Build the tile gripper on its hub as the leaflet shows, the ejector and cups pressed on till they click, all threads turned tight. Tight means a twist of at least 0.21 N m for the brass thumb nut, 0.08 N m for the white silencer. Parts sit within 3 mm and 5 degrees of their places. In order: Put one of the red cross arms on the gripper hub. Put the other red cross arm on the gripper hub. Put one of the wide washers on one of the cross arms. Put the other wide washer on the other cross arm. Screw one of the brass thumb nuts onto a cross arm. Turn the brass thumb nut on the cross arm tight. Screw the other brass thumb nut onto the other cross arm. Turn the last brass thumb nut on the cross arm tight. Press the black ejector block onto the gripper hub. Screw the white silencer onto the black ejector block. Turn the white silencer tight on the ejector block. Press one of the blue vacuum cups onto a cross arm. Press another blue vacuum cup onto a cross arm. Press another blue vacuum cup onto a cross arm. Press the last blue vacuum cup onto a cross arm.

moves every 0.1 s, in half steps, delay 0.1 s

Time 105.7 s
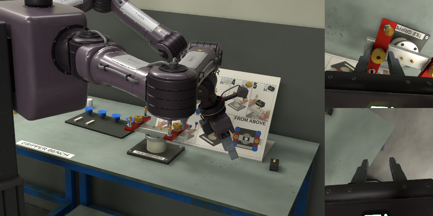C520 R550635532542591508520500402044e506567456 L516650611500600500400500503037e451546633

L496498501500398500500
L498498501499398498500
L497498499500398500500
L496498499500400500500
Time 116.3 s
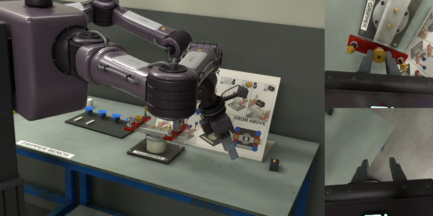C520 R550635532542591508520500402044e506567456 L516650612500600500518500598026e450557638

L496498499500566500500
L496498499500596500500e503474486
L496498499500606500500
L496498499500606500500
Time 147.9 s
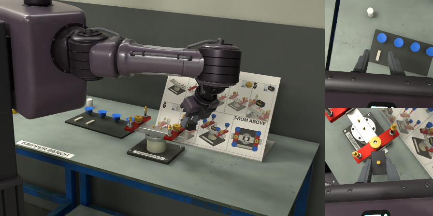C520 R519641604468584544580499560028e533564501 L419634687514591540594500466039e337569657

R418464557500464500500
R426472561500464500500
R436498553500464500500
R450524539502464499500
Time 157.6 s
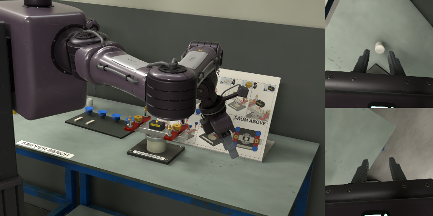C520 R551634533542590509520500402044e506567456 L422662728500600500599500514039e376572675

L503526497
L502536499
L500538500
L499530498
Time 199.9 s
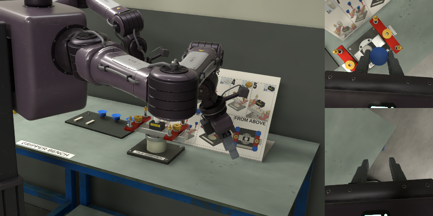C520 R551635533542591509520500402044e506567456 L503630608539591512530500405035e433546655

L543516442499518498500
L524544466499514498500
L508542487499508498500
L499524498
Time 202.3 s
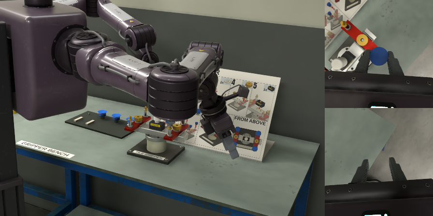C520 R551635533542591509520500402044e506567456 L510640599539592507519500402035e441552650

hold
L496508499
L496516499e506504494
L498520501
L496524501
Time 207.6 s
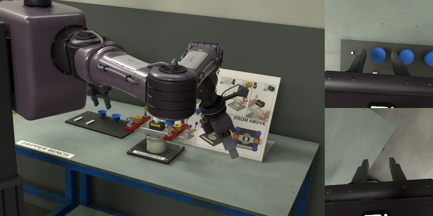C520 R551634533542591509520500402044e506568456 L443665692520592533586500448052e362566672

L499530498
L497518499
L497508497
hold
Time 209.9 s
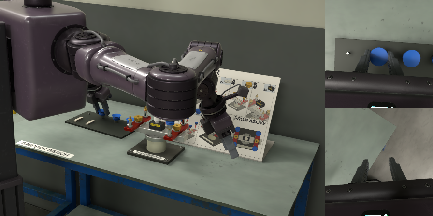C520 R551634533542591509520500402044e506568456 L443668691520592534586500448035e363567672

L530444464500512500500
L549444446500516500500
L560450432500516500500
L567452425500516500500e574476516
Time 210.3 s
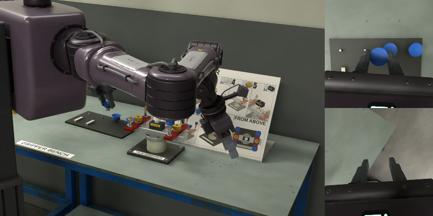C520 R551634533542590509520500402044e506568456 L453657680524592532579500439035e369564673

L566452423500516500500e581468511
L567452425500518500500e581474507
L564452424500518500500e585476501
L564452424500516500500
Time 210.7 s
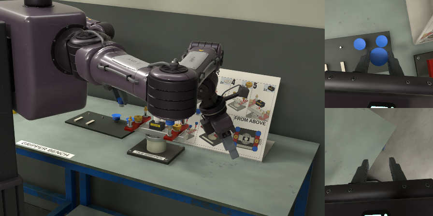C520 R551635533542591509520500402044e506567456 L468646664528592528571500429035e386558675

L565452426500516500500
L565452426498516501500
L563456426498518501500
L554472438500518500500
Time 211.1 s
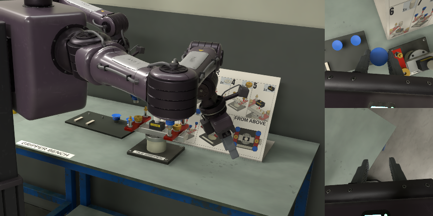C520 R551635533542591509520500402044e506567456 L483636647531592524561500421035e405553672

L542492451500514500500e556490480
L522508473499508498500
L504514492
L496510501
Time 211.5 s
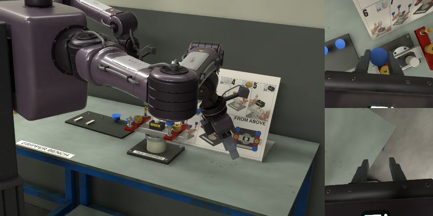C520 R551635533542591509520500402044e506568456 L489637640532592522556500417035e412552670

hold
hold
L497500499
hold
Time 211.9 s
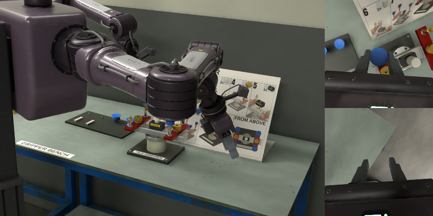C520 R551635533542591509520500402044e506568456 L489637640533592522556500417035e412552670

hold
hold
L494500502
hold
hold
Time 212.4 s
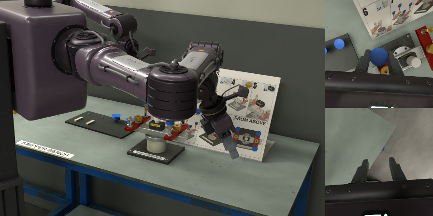C520 R551635533542591509520500402044e506568456 L489638641532592522556500417035e412552670

hold
L498500501
L496502501
L496504501
L496506501
L498506501
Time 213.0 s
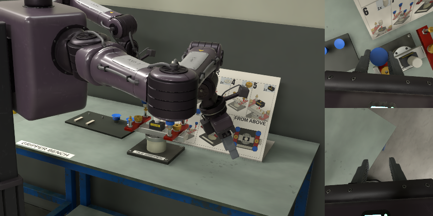C520 R551635533542591509520500402044e506568456 L489639641532592522556500417035e412553670

L498506501
hold
hold
hold
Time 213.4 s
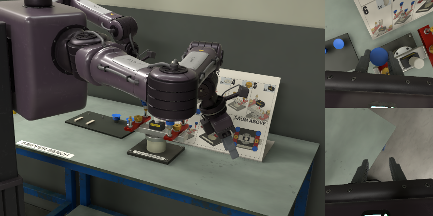C520 R551635533542591509520500402044e506568456 L489640641532592522556500417035e412554670

L497506499
L497516499
L497520499
L496526499501502502500
hold
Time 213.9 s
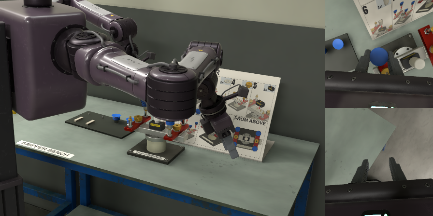C520 R551634533542590509520500402044e506567456 L489641641533591523556500417035e412555670

hold
L496510501
L496496501
L496492501499500503500
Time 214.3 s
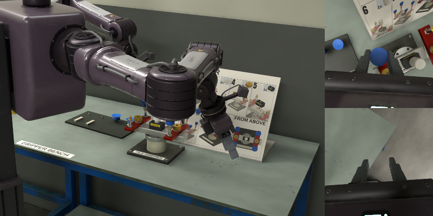C520 R551635533542591509520500402044e506568456 L489641641533592522555501417035e412554670

hold
hold
L498492501
L498492501502500499517
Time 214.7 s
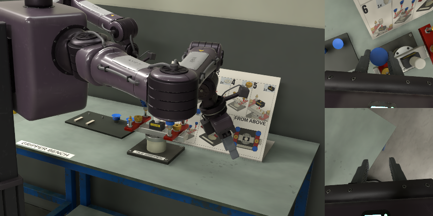C520 R551635533542591509520500402044e506568456 L489641641532592522555501417035e412554670

hold
hold
hold
hold
hold
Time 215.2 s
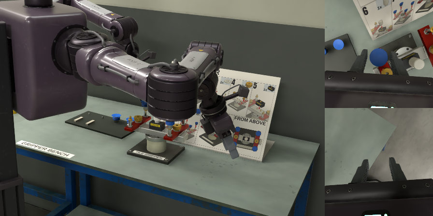C520 R551634533542591509520500402044e506568456 L489640641532592522555501417052e412554670

L496498499
L496482499
L496462501
L489448510500502500500e477468502
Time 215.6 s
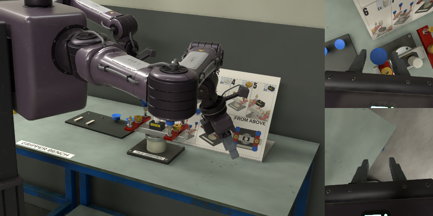C520 R551635533542591509520500402044e506568456 L489636641532592523555501417052e411552670

L478448523500506500500e458452502
L463484545499506498500e436478512
L452524562499506498500e423516521
L446548568500506500500e417542523
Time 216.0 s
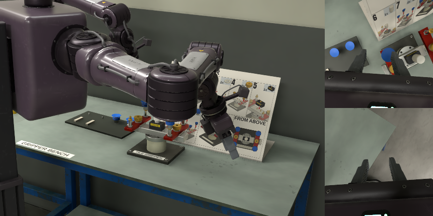C520 R551635533542591509520500402044e506567456 L482632650534592521552501414052e398548672

L446552568500506500500e415546518
L447552566500506500500
L447550566499506498500
L447552566499504498500
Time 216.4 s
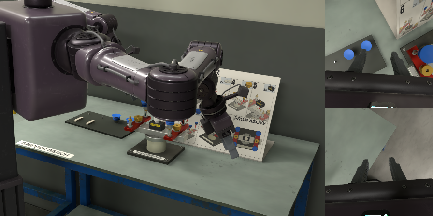C520 R551635533542591509520500402044e506568456 L471644665535592519548500412052e380557675

L448550568502504499500
L449550565502506499500
L452550562499506498500
L464546543499504498500
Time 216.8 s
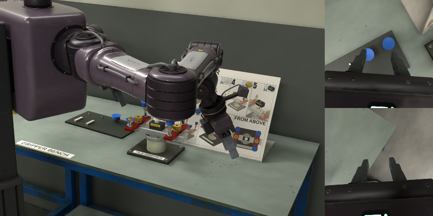C520 R551634533542591509520500402044e506568456 L460656679536591518544500410052e365564673

L480540522e496508499
L492522507502502499500e505500502
hold
L499498498500500500500
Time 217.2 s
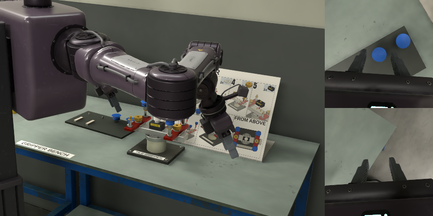C520 R551635533542591509520500402044e506568456 L458661682537591518543500410052e364565672

hold
L497502499
L499514498
L501528497
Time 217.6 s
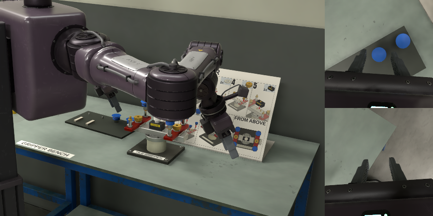C520 R551634533542591509520500402044e506568456 L458663682537591518543500410052e365565672

L501538497
L499542498
L497532499
L497518499
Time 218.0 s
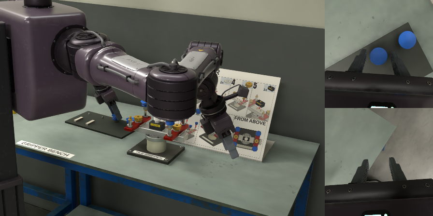C520 R551635533542591509520500402044e506568456 L458671682536591517543500410052e368567673

L497508499
hold
hold
L499498498500498500460
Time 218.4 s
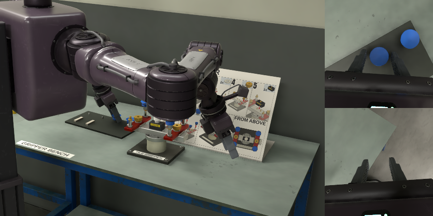C520 R551634533542591509520500402044e506568456 L458672682537591518543500410052e369568673

L499498498500498500460
L499498498500500500460
hold
hold
hold
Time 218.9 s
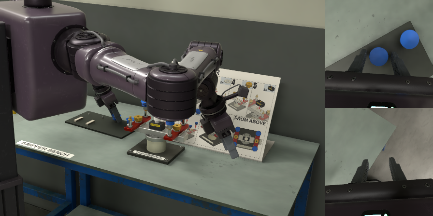C520 R551634533542591509520500402044e506568456 L458672682536591518543500410052e369568673

hold
L497500499500500500460
L497500499500500500463
hold
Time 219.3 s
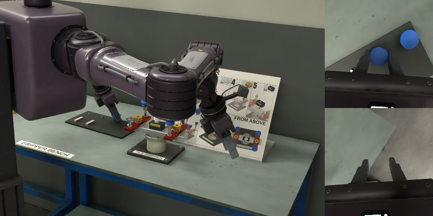C520 R551635533542591509520500402044e506568456 L458672682536591518543500410035e369568673

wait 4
L497486499
L497468499500502500500
L501442497500510500500
L502422495500518500500
L510406488500526500500
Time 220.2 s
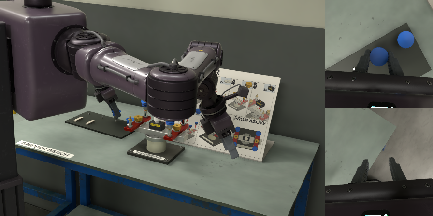C520 R551635533542591509520500402044e506568456 L458663682537591516539500408035e364565672

L520402480500532500500e492470496
L532406470500534500500e513466502
L543414459498536501500
L556430448498536501500
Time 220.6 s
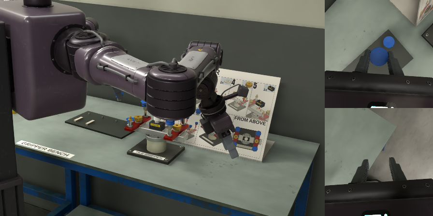C520 R551635533542591509520500402044e506568456 L464643676540591507516500401035e365559672

L567446438500536500500
L573462431502534499500
L574476429500532500500
L576490428500530500500e590476502
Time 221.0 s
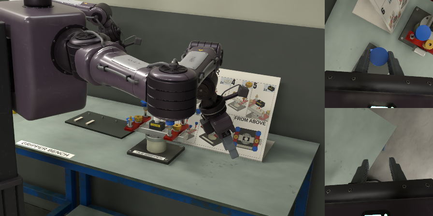C520 R551635533542591509520500402044e506568456 L479632663540592496489500401035e381553674

L578496427499528498500
L578498427499526498500
L578498427499526498500
L576500428500528500500
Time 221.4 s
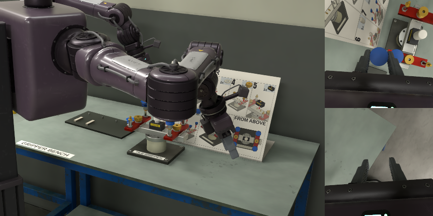C520 R551635533542591509520500402044e506568456 L497632647538592487468500405035e402550672

L576500428500528500500
L574500429499526498500
L572500429501526497500e587496458
L560512442501524497500e578502457
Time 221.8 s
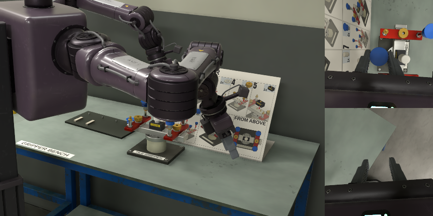C520 R551635533542591509520500402044e506568456 L514632631535592479449500414035e422550664

L544524457499522498500
L520526478
L504518494499504498500
L496510501
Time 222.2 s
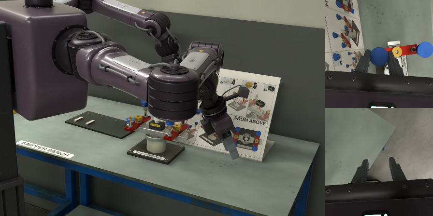C520 R551635533542591509520500402044e506567456 L523637623532591475439500421035e430552660

L494502502500500500500
hold
hold
hold
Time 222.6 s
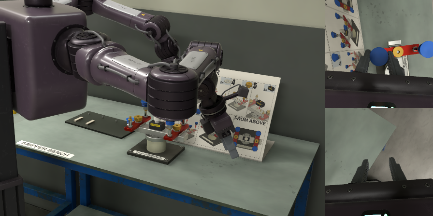C520 R551635533542591509520500402044e506567456 L523638623532591475438500421035e430552660

hold
L496500501
L496502501
L496504499
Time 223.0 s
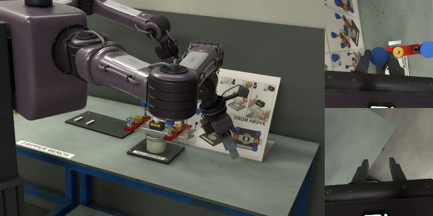C520 R551635533542591509520500402044e506567456 L523638623532591475438500421035e430553660

L496504499
L496506499
L498506501
L498504501
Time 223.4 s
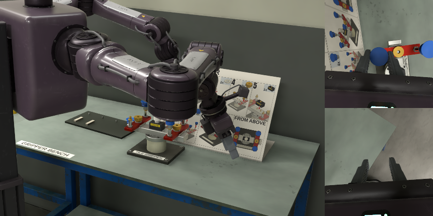C520 R551635533542591509520500402044e506567456 L522640623532591475438500421035e430553660

hold
hold
hold
L496506499
L496514499
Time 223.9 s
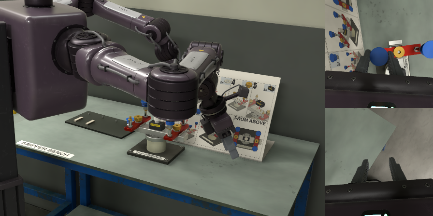C520 R551635533542591509520500402044e506567456 L522641623532591475438500421035e430554660

L498520501
L496522501
L496524501
L496522501
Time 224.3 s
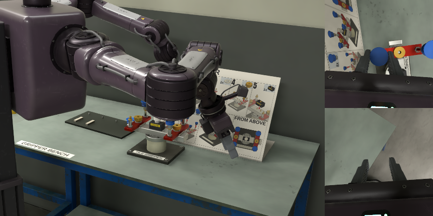C520 R550634533542590509520500402044e506567456 L522641623533591475438501421035e430555660

L498508501
L498494501
L498490501
hold
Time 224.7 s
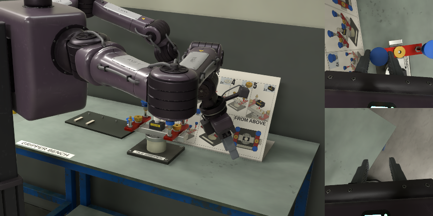C520 R551635533541591509520500402044e506568456 L522641623532592475438500421035e430554660

hold
L498490501499500498517
hold
hold
hold
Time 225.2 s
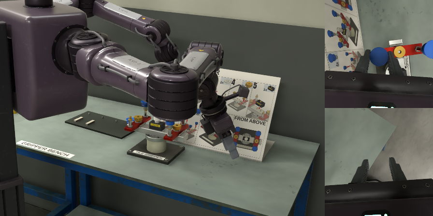C520 R551635533542591509520500402044e506567456 L522641623532592475438500421035e430554660

hold
hold
L496490499
L497472499
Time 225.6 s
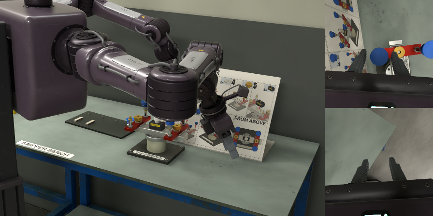C520 R551635533542591509520500402044e506567456 L522640623532591475438501421052e430553660

L493452505500494500500
L485438512500482500500
L468446530500474500500
L444472552500472500500
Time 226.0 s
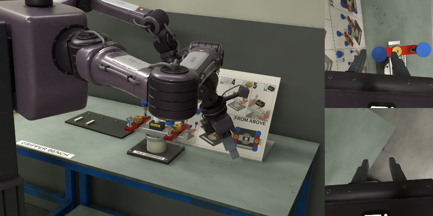C520 R551635533542591509520500402044e506567456 L521629625535591478445501416052e424548663

L429496568500472500500
L426510573498472501500
L425516574498472501500e422508530
L424516572500472500500e421506524
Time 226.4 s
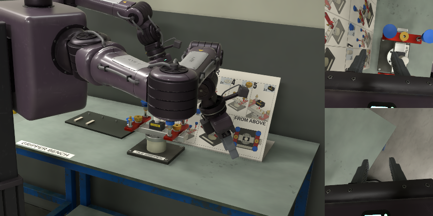C520 R551634533542591509520500402044e506567456 L506629640539591486465500406052e406550671

L424514572501474502500
L424516572501474502500
L426522571500472500500
L428530571500470500500
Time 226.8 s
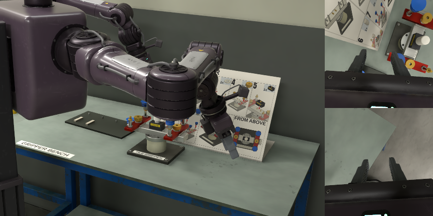C520 R551635533542591509520500402044e506567456 L490633656540591494485500401052e388553674

L432544565500468500500
L440562558500466500500
L455576546500466500500e475526501
L468586530500468500500
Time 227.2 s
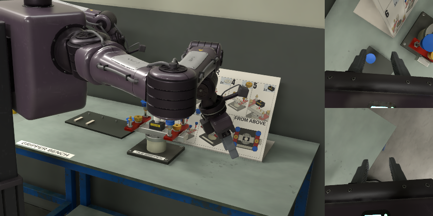C520 R551634533542591509520500402044e506567456 L476644670541591504510500401052e377559675

L481582518500472500500
L488566508500480500500
L496538501502490499500
L497514499502496499500
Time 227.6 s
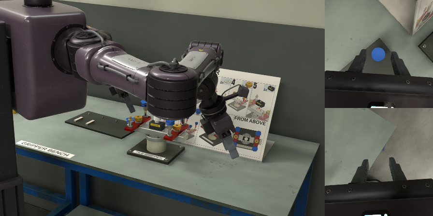C520 R551635533542591509520500402044e506567456 L473660673539591511528500404052e379564675

hold
hold
hold
hold
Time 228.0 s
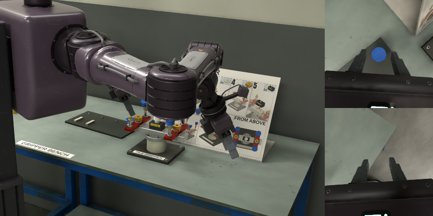C520 R551635533542591509520500402044e506567456 L473661673539591512529500404052e379565675

hold
L500498500
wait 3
L499512498
L499528496
L499538498
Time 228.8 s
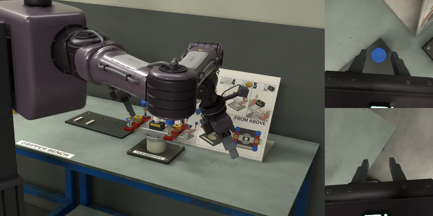C520 R551635533542591509520500402044e506567456 L473664673539591512529500404052e380566675

L497542499
L497532499
L497520499500500500500
L497508499
